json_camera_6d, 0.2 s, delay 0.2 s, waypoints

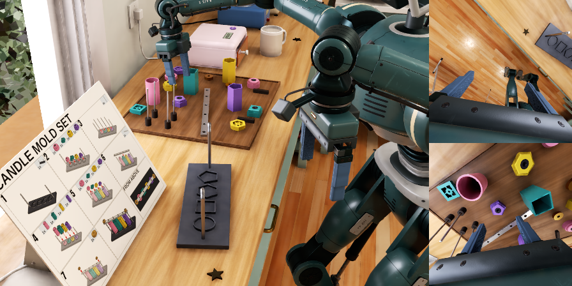R -106 -200 1665, 15 89 43, 52 -44 73, 65. L 173 46 899, 0 86 51, -25 -50 83, 110. Base. Camera 786, 0 -86 -51
{"right": {"position": [-0.106, -0.200, 1.665], "rotation": [-0.841, -0.113, 0.529, 0.520, -0.436, 0.734], "gripper": 0.065}, "left": {"position": [0.173, 0.046, 0.899], "rotation": [-0.969, 0.124, -0.212, -0.246, -0.500, 0.831], "gripper": 0.110}, "base": [0.000, 0.000, 0.000]}

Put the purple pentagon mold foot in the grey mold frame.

{"right": {"position": [-0.109, -0.184, 1.673], "rotation": [-0.843, -0.117, 0.525, 0.519, -0.437, 0.735], "gripper": 0.065}, "left": {"position": [0.173, 0.046, 0.899], "rotation": [-0.969, 0.124, -0.212, -0.246, -0.500, 0.831], "gripper": 0.110}, "base": [0.000, 0.000, 0.000]}
